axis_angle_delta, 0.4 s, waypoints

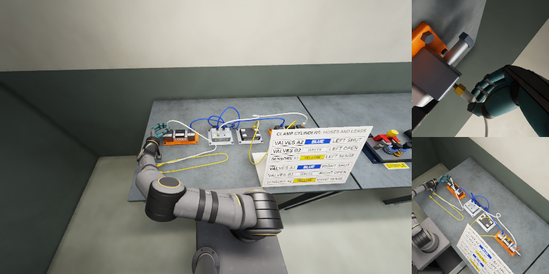R 517 347 957, 70 -70 -14, 71 70 0, 11, tips 12 26 105, 20 50 105, 5 49 105. Base. Camera 12 156 1544, 59 -3 -81, -6 -100 0

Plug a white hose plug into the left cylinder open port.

position: 0.0 0.0 -0.1; gripper: 0.6; thumb: 0.0 -0.2 0.0; index: 0.0 -0.5 0.0; middle: 0.0 -0.7 0.0
base: 0.0 0.0 0.0
